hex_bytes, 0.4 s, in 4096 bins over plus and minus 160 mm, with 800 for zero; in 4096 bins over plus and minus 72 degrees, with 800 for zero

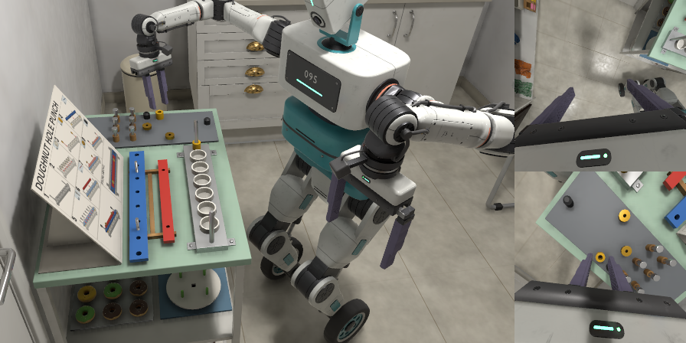R -275 905 1429, 12 99 -11, -70 0 -71, 38. L 227 672 637, 0 100 0, -61 0 79, 128. Base. Camera 972, 4 64 77, 100 -6 0

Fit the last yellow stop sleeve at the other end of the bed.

7E17FB8928108167ACB43800800800800800800000800800800
